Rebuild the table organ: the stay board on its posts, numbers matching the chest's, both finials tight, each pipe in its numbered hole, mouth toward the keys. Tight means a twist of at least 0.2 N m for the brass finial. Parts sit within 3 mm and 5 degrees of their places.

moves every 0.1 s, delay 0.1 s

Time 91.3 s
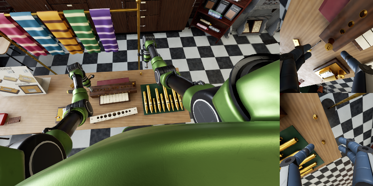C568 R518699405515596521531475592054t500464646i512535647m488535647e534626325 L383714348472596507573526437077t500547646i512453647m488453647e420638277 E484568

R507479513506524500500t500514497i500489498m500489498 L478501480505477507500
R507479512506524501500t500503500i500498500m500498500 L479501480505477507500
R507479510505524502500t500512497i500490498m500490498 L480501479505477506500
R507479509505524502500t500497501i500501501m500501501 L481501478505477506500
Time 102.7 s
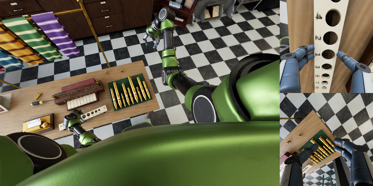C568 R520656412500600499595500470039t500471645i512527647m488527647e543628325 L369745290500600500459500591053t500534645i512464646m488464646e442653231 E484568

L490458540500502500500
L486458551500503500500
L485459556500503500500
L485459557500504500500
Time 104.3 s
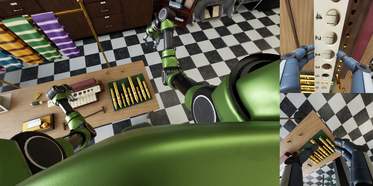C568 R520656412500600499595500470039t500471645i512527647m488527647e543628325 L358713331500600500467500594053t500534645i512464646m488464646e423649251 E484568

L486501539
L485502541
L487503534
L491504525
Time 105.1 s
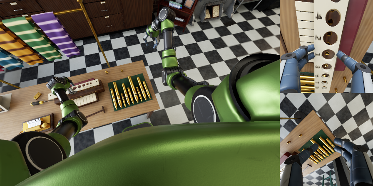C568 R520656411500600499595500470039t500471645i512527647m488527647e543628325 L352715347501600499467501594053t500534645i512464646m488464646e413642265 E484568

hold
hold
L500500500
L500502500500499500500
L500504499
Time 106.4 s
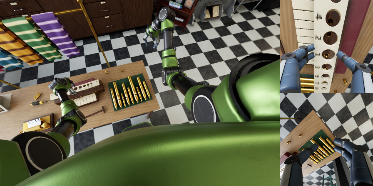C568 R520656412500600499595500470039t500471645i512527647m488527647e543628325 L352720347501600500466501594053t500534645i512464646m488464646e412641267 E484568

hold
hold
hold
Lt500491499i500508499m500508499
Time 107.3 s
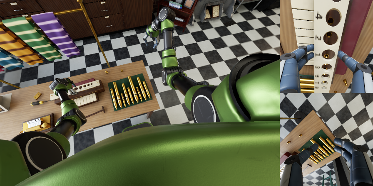C568 R520656412500600499595500470039t500471645i512527647m488527647e543628325 L352721348501600500466501594059t500537645i512461646m488461646e411641267 E484568

Lt500510500i500494500m500494500
Lt500507500
L501495498
L501492498
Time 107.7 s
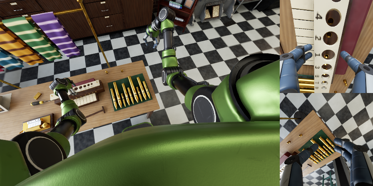C568 R520656412500600499595500470039t500471645i512527647m488527647e543628325 L352721347501600500466501594073t500546645i512456646m488456646e411641267 E484568

L501485499
L502478500t500495500i500504500m500504500
L508467505500502500500t500487500i500512500m500512500
L516460511500504500500i500512500m500512500
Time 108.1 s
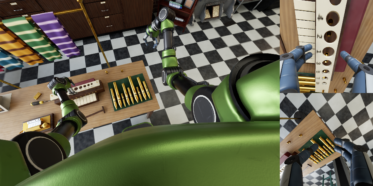C568 R520656412500600499595500470039t500471645i512527647m488527647e543628325 L353716347501600500466501594069t500543645i512458646m488457646e412641266 E484568

L529460521500506500500t500488500i500512500m500512500
L540464529500508500500t500497500i500502500m500502500
L547468535500510500500t500491499i500507499m500507499
L549469537500511500500t500498500i500502500m500502500
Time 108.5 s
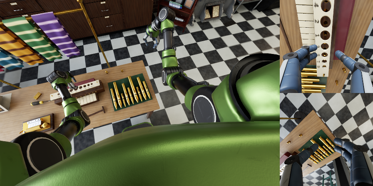C568 R520656412500600499595500470039t500471645i512527647m488527647e543628325 L362703355500600500473500596046t500531645i512469647m488468647e416642266 E484568

L550469538500511500500t500492499i500507499m500507499
L550469537500511500500t500501501i500501501m500501501
L550468537500510500500t500502501
L550469537500510499500
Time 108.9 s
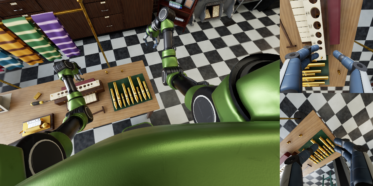C568 R520656412500600499595500470039t500471645i512527647m488527647e543628325 L378693367500600500485500599037t500526645i512473647m488473647e420641272 E484568

L551469537500511499500i500499500m500499500
L550469537500511499500
L550469537500511500500
L550469537500511500500
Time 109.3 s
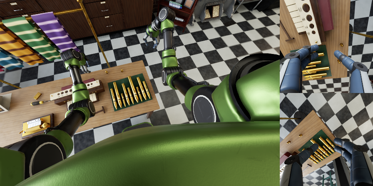C568 R520656412500600499595500470039t500471645i512527647m488527647e543628325 L397682382500600499499501600040t500529646i512472647m488472647e424636282 E484568

L550469537500511500500
L550469537500510499500
L550469537501510499500
L550469536501510499500
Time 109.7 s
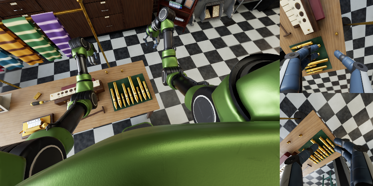C568 R520656411500600499595500470039t500471645i512527647m488527647e543628324 L412673393500600499510501600040t500529646i512472647m488472647e428631290 E484568

L550469536501511500500
L549469536500511500500
L549468537500511500500
L547470535500510500500
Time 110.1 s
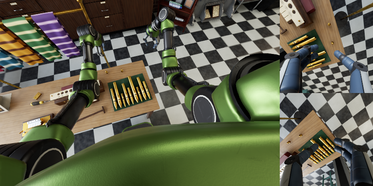C568 R520656411500600499595500470039t500471645i512527647m488527647e543628324 L428663405500600499522501598040t500529646i512472647m488472647e433621301 E484568

L534478524501507500500
hold
L506495502
hold
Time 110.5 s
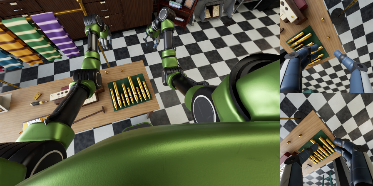C568 R520656411500600499595500470039t500471645i512527647m488527647e542628324 L439657413499600499529501596040t500529646i512472647m488472647e437610310 E484568

hold
hold
hold
L499499498
hold
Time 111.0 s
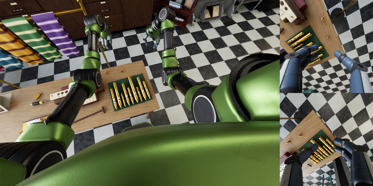C568 R520656411500600499595500470039t500471645i512527647m488527647e543628324 L439657413500600500530501596040t500529646i512472647m488472647e438610310 E484568

L498499498
hold
hold
hold
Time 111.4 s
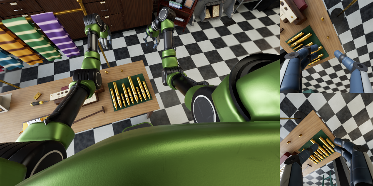C568 R520656411500600499595500470039t500471645i512527647m488527647e543628324 L439657413500600500529501596040t500529646i512472647m488472647e438610310 E484568

hold
B501504500
B504515500
B508531500
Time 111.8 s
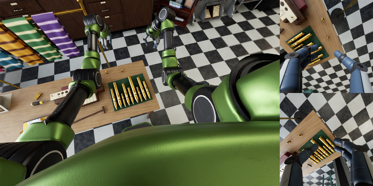C568 R519656411500600499595500470039t500471645i512527647m488527647e540628324 L438657413499600500529501596040t500529646i512472647m488472647e435610310 E484568

L494500497500500499500 B510543500
L490500497 B512550500
B512550500
B511543500
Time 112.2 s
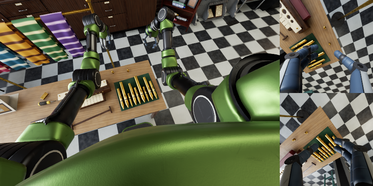C568 R519656411500600499595500470039t500471645i512527647m488527647e545628324 L437657413500600499529501596040t500529646i512472647m488472647e439610310 E484568

B507529500
L511497499 B503512500
hold
hold
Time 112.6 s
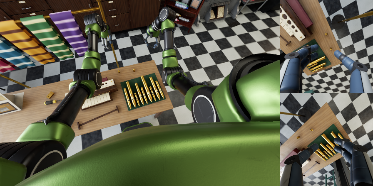C568 R523656411501600499595499470039t500471645i512527647m488527647e547628324 L441657413501600499530500596040t500529646i512472647m488472647e442610310 E484568

hold
hold
hold
hold
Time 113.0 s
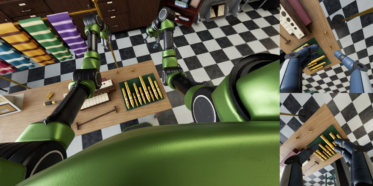C568 R519656411500600499595500470039t500471645i512527647m488527647e541628324 L438657413500600499530501596040t500529646i512472647m488472647e436610310 E484568

hold
hold
hold
hold
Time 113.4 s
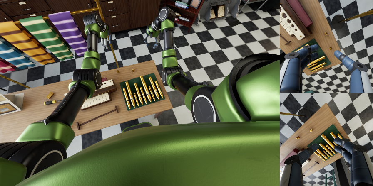C568 R520656411500600499595500470039t500471645i512527647m488527647e543628324 L439657413500600499530501596040t500529646i512472647m488472647e438610310 E484568

hold
hold
hold
R499501498 L499501498
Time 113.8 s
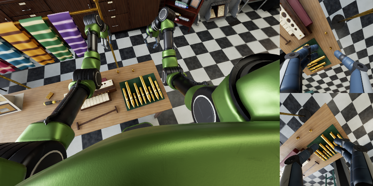C568 R520656411500600499595500470039t500471645i512527647m488527647e543628324 L439657413500600499530501596040t500529646i512472647m488472647e437610310 E484568

R500504498e500503502 L500504498e500502502
R501509498e500509502 L501509498e500507502
R500515498e499514503 L500514498e499513502
R500519499e499519503 L500519498e499517503
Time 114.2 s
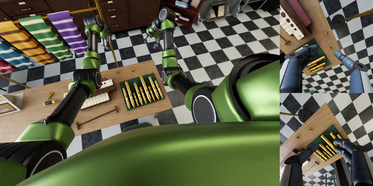C568 R520656411500600499595500470039t500471645i512527647m488527647e543627324 L439657413500600499530501596040t500529646i512472647m488472647e438609310 E484568

R499524499e499522502 L499524498e499521502
R499528499e500525501 L499529498e499523502
R499531498e500526501 L499532498e499524502
R500531498e500526501 L500531498e500524502
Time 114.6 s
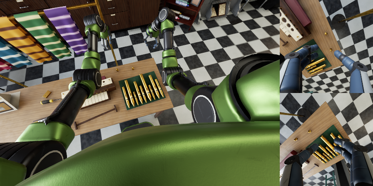C568 R520657411500600499595500470039t500471645i512527647m488527647e543627324 L439658413500600499530501596040t500529646i512472647m488472647e438609310 E484568

R500529498e500526501 L500528498e500523502
R500527498e500525502 L500526498e500523502
R500526498e499525502 L500526498e499523502
R499525498e499525502 L499525498e499523503
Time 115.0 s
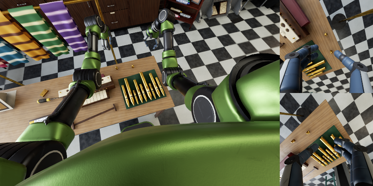C568 R520658411500600499595500470039t500471645i512527647m488527647e543629324 L439659413500600499530501596040t500529646i512472647m488472647e438610310 E484568

R499525499e499525502 L499525498e499523503
R499525499e499525503 L499524498e499523503
R500526499e500525502 L500526498e500524502
R500526498e500525502 L500526498e500523502
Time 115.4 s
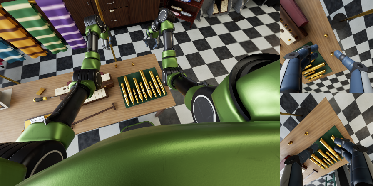C568 R520658411500600499595500470039t500471645i512527647m488527647e543627324 L439658413500600499530501596040t500529646i512472647m488472647e438609310 E484568

R500525498e500524502 L500525498e500523502
R499524498e499524502 L500524498e499522503
R499524499e499524502 L499524498e499522503
R499525499e499524502 L499526498e499522503
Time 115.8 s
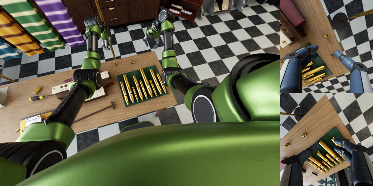C568 R520658411500600499595500470039t500471645i512527647m488527647e543628324 L439658413500600499530501596040t500529646i512472647m488472647e438610310 E484568

R500525499e500524502 L499526499e499522503
R500525499e500525502 L500525499e500523502
R500526498e500526502 L500525498e500524502
R500526498e500526502 L500526498e500524502
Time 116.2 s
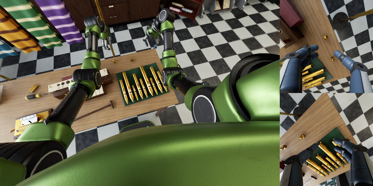C568 R520658411500600499595500470039t500471645i512527647m488527647e543627324 L439658413500600499529501596040t500529646i512472647m488472647e438609310 E484568

R500527498e499526502 L500527498e499524502
R499526499e499525502 L499526498e499524502
R499526499e499525502 L499525498e499523502
R499524499e499524502 L499524498e499523502
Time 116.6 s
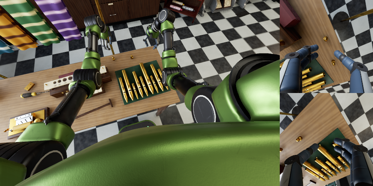C568 R520658411500600499595500470039t500471645i512527647m488527647e543627324 L439658413500600499530501596040t500529646i512472647m488472647e438609310 E484568

R500525499e500524502 L500525499e500523502
R500525499e500525502 L500526499e500523502
R500526499e500526502 L500526499e500523502
R500526499e500526502 L500526498e500524502
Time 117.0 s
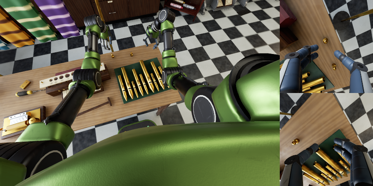C568 R520658412500600499595500470039t500471645i512527647m488527647e543627324 L439658413500600499529501596040t500529646i512472647m488472647e438609310 E484568

R499525498e499526502 L500525498e500524502
R499522498e499525503 L500522498e499524502
R499518498e499522503 L499518498e499521503
R500512499e500516503 L499513499e499515503
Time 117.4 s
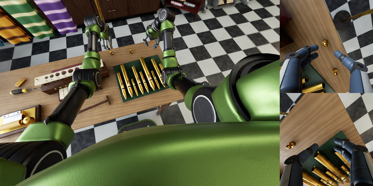C568 R520657411500600499595500470039t500471645i512527647m488527647e543628324 L439657413500600499530501596040t500529646i512472647m488472647e438610310 E484568

R500507499 L499507499
hold
hold
L500501498
L500510499
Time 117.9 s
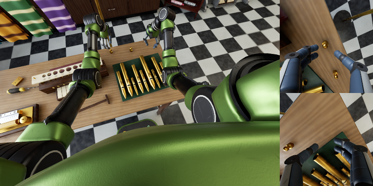C568 R520656411500600499595500470039t500471645i512527647m488527647e543628325 L439656414500600499529501596040t500529646i512472647m488472647e438610310 E484568

L500517499
L500516499
hold
L500503499501500500500
